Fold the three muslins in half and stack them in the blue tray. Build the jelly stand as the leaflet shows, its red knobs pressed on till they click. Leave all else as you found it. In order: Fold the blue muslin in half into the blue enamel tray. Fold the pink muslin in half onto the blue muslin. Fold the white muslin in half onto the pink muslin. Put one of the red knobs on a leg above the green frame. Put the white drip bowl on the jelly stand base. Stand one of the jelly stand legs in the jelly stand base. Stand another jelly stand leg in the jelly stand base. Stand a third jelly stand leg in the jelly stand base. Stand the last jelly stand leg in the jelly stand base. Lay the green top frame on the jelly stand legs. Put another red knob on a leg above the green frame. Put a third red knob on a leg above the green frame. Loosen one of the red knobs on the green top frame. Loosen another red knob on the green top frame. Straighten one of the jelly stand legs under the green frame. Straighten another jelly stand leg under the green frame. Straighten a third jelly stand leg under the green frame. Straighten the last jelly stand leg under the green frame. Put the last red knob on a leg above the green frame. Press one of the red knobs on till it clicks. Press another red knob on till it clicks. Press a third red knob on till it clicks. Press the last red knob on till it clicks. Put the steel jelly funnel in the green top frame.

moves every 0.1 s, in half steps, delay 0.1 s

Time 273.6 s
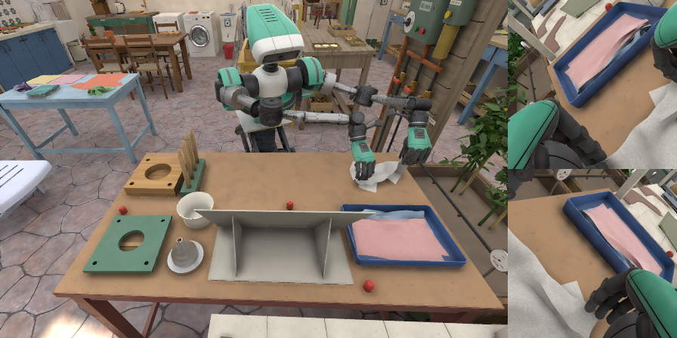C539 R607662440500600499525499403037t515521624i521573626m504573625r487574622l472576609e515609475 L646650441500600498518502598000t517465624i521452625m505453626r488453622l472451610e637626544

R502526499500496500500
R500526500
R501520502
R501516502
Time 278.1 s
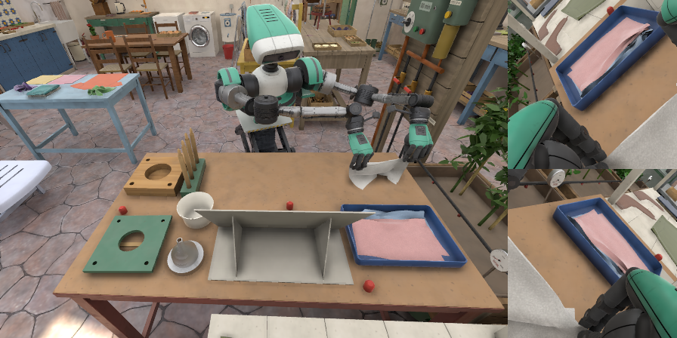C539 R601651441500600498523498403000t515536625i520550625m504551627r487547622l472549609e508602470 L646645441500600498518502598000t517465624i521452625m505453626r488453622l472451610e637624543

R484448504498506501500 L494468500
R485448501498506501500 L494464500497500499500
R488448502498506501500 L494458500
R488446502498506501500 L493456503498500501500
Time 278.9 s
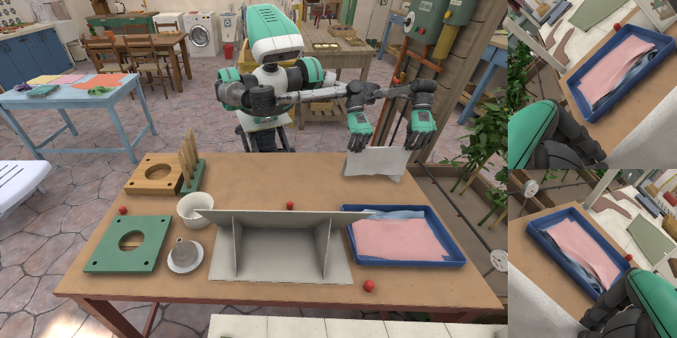C539 R596630442501600495516495401000t515537625i521550625m504551627r487547622l472549609e506591470 L643630441499600495518505598000t517465624i521452625m505453626r488453622l472451610e637620541

R492458501 L496458501498500501500
R494468500 L498466501498500501500
R496478500498500501500 L498476501498500501500
R496488500
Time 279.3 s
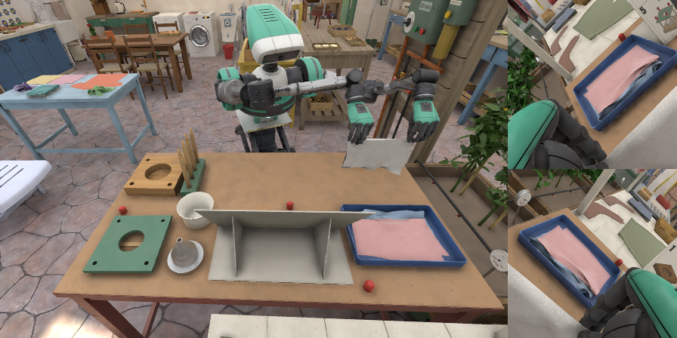C539 R595622442501600494515494401000t515537625i521550625m504551627r487547622l472549609e505587470 L642622441499600494518506598000t517465624i521452625m505454626r488453622l472451610e637617539

hold
hold
R499500498 L503498501
hold
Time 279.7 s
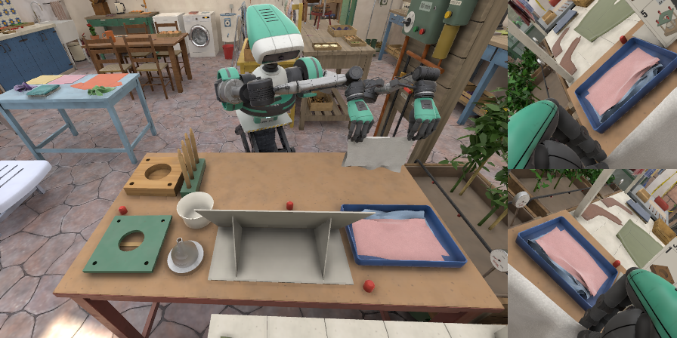C539 R595621442501600493515493401000t515537625i521550625m504551627r487547622l472549609e505587470 L642621441499600493518507598000t517465624i521452625m505454626r488453622l472451610e637617539

hold
hold
hold
hold
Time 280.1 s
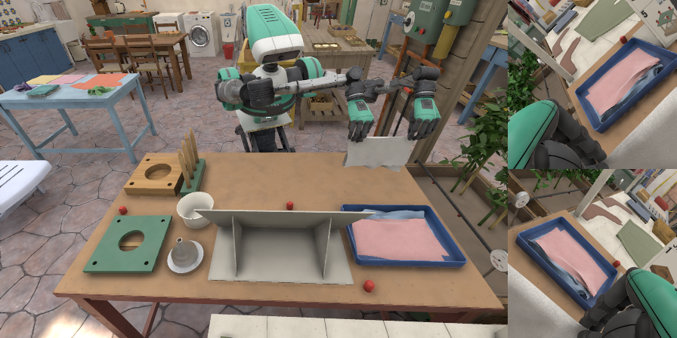C539 R595621442501600493515493401000t515537625i521550625m504551627r487547622l472549609e505587470 L642621441499600493518507598000t517465624i521452625m505454626r488453622l472451610e637617539

hold
hold
hold
hold
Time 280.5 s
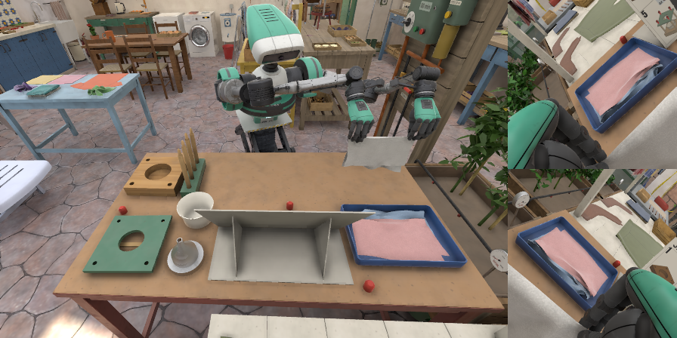C539 R595621442501600493515493401000t515537625i521550625m504551627r487547622l472549609e505587470 L642621441499600493518507598000t517465624i521452625m505454626r488453622l472451610e637617539

hold
hold
hold
hold
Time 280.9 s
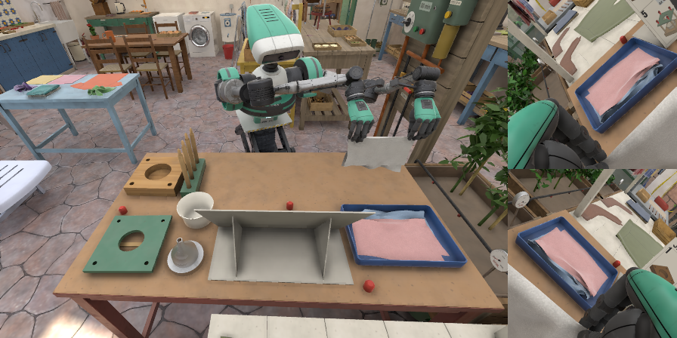C539 R595621442501600493515493401000t515537625i521550625m504551627r487547622l472549609e505587470 L642621441499600493518507598000t517465624i521452625m505454626r488453622l472451610e637617539

R490500495500498500500 L492498501497498499500
R479498491498494501500 L479498502497494499500
R466496485497488499500 L465494503498488501500
R458494480496484500500 L452494503496486501500
R447494473496482500500 L443492503496482500500
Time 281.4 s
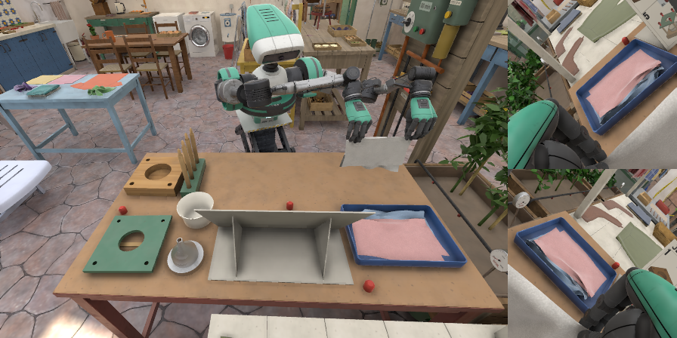C539 R590620440502600492520492402000t515537625i521550625m504551627r487547622l472549609e498586466 L637620441499600492512508599000t517466624i521452625m505454626r488453622l472451610e638618541

R443494468495480498500 L436494501496480500500
R441494465497478497500 L433494498496480500500
R443494462497476499500 L432496496496480500500
R448496464497478499500 L440496495496482501500e498498488
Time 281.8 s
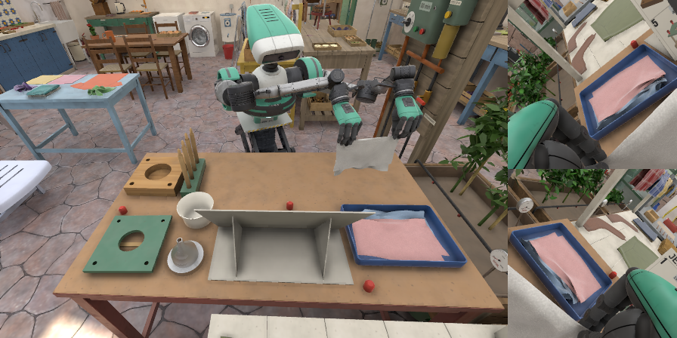C539 R579619433504599489534488407000t515537625i521550625m504551627r487547622l472549609e481587459 L624619441501599488499512599000t517466624i521452625m505454626r488453622l472451610e638619541

R455498468497482499500 L450496493496484501500e497496486
R467500474498486501500 L464496495498488501500
R476498481500490500500 L473498496498492501500
R488498490500496500500 L487500499500496500500
